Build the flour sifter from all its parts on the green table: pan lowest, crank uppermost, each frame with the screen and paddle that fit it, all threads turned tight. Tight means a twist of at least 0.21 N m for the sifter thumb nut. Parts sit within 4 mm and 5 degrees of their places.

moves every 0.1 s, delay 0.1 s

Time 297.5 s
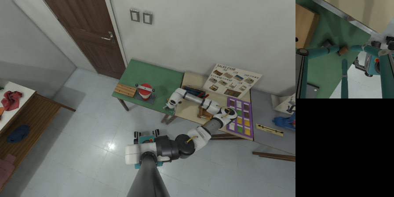C567 R557763327500600500465500406033t500478699i519511700m480511699e632668286

R499508499t500503499i495497499m505497499
R499503499t500497501i504502501m497502501
hold
Rt500498501m497502501
hold
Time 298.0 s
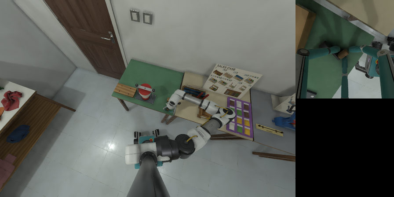C567 R557768328500600500465500406027t500479699i517510699m483510699e632670287

hold
Rt500505500i497498500m504498500
hold
Rt500505500i497498500m504498500
Rt500504500i497498500m504498500
Ri497498500m503498500
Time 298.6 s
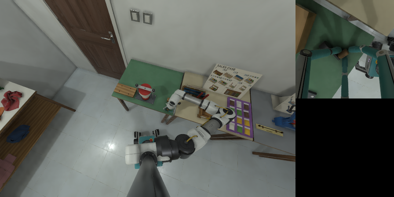C567 R557768328500600500465500406019t500485700i514508699m487509699e632670287

Rt500499500i497498501m499500500
Rt500504499i497499499m504496498
Rt500509497i492496497m510493496
Ri494497497m510494497
Rt500507498i494496498
hold
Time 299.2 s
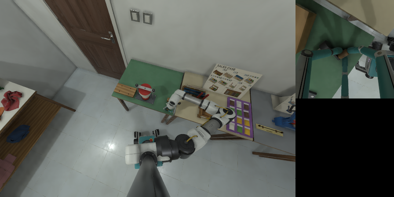C567 R557768328500600500465500406015t500487699i511507699m488508699e632669287

hold
R497482501500502501500t500509497i491494496m512492495
R494464504499505503500i490494496m512491495
R488444510497512509500t500510497
R483434515495519514500e508481490
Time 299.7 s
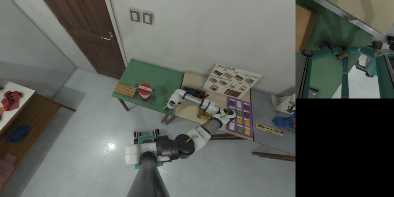C567 R556764328499600500463500407014t500487699i511506698m488508699e632668286

R477428521492526519500e507482491
R474428524489530522500t500510496i490494496m513490494e505484494
R473430524486533524500t500512496i488492495m515489494
R474434524483534525500t500513495i486491494m517488493
R474435524480534525500t500514495i485491494m518487492
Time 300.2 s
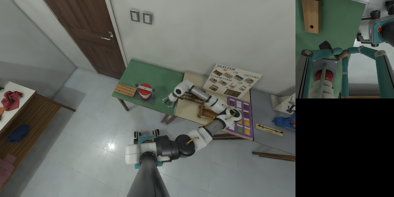C567 R547736336473596493437478426014t500487699i511506698m488508699e634662284

R474436525477533524500
R472438526474532524500
R470441527472530524500
R469446528469528523500
R469452528467526523500
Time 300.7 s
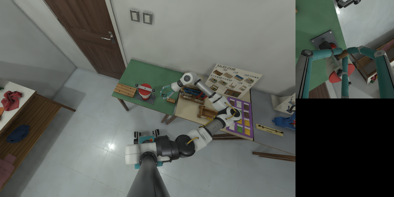C567 R533710345439578485427437473013t500488699i511506698m488508699e633661286

R467459528465524522500
R466465528463522522500
R465471529462519521500
R463478530461516521500
R457484534461513520500
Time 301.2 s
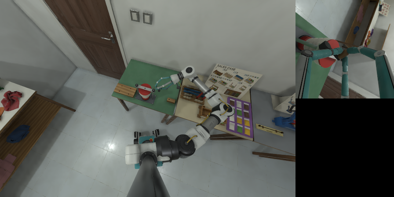C567 R519691357414546479450420532013t500488699i511506698m488508699e627667295

R451491538461511519500
R445502542461508518500e453533538
R444512542463505517500e447536537
R456522532474503513500
R471526520486502507500
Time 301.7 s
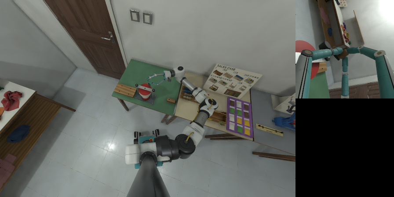C567 R499687373403509477476441577013t500488699i511506698m488508699e611678309

R487522508i486491494m517486492
R495515501t500509497i492495497m511489495
R498508499
R499504499
hold
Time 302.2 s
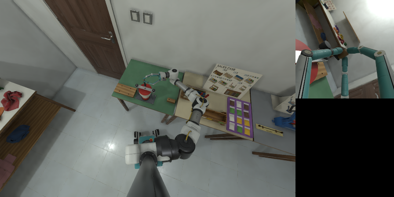C567 R492694378403500478481450584014t500487699i511506698m488507699e603685313

hold
hold
R499502497498502498500
R498505496496503496500
R498506495495503496500
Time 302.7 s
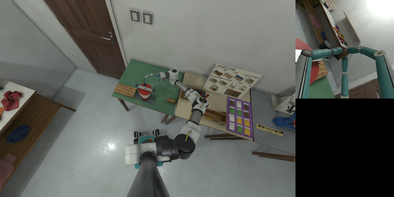C567 R492695378402501479481451585014t500487699i511506698m488507699e604685313

R498505496497502497500
R498507498498501498500
R499509499
R499512499t499510497i493494497m512490494
R499514498
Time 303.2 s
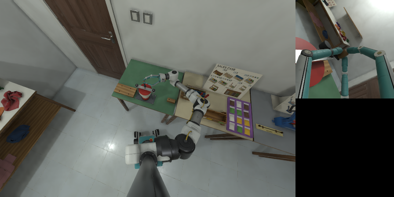C567 R492699377402504481481455587014t500487699i511506698m488507699e605685311

R499515498
R499514499
R499512499
R499510499501500500500
R499505498504500501500
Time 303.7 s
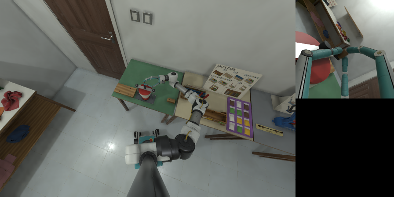C567 R492705377402503481481455587014t500487699i511505698m488507699e604688311

R500501497507500502500
hold
hold
R499500499498500499500
R498502500494500498500
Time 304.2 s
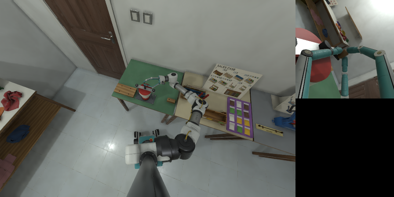C567 R492706377402503481482449584014t500487699i511505698m488507699e604689311

R499503500494500498500i493496498m512490495
R499502498
hold
hold
hold
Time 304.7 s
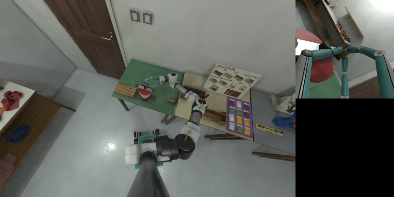C567 R492707377402503481481455587014t500487699i511506699m488508699e604689311

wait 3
R499500498
hold
hold
Rt500505498i496497498m506494497
Rt500499500i500499500m500499500
Ri501500500m499500500
Rt500498500i501500500m499500500
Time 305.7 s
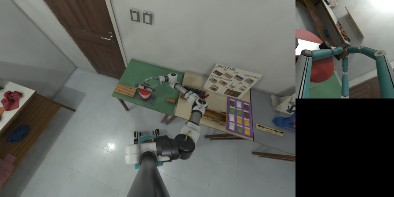C567 R492707377402503481481455587015t500487699i512507699m487509699e604689311

Rt500498500i502501500m499500500
Rt500497500i502501500m498500500
Rt500494500i505503500m494502499
Rt500494500i505503500m493502499
Rm496501500
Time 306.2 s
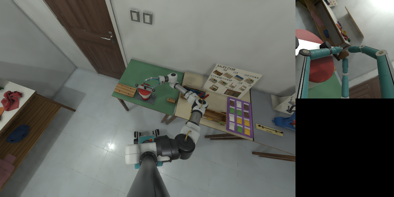C567 R492707377402504481481455587024t500482699i515509699m484511699e604689311

Rm500500501
R510494501
R528487504
R545477508
R555467509
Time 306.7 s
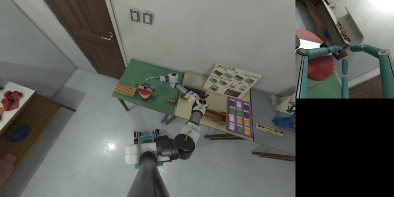C567 R495706377402504481481455587032t500478699i519511699m481512700e605688310

R550464508
R538469506
R523479503
hold
hold
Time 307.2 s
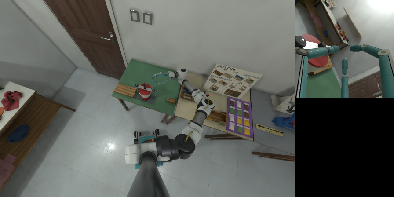C567 R513695381402504481481455587031t500478699i519511699m481512700e611682308

hold
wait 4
R498498499
hold
hold
hold
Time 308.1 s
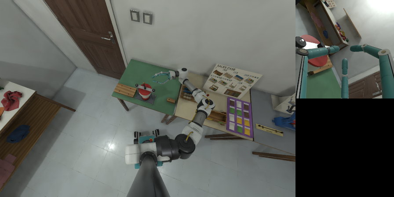C567 R514694381402504481481455587031t500478699i519511699m481512700e611681308

hold
hold
hold
hold
hold
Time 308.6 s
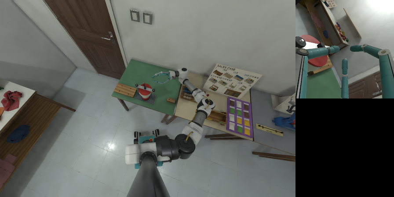C567 R514694381402504481481455587031t500478699i519511699m481512700e611681308

hold
hold
hold
hold
hold
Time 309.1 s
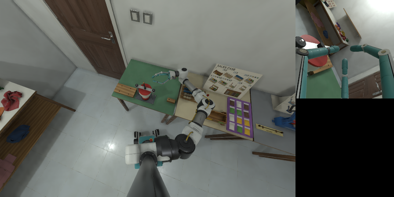C567 R514694381402504481481455587031t500478699i519511699m481512700e611681308

done
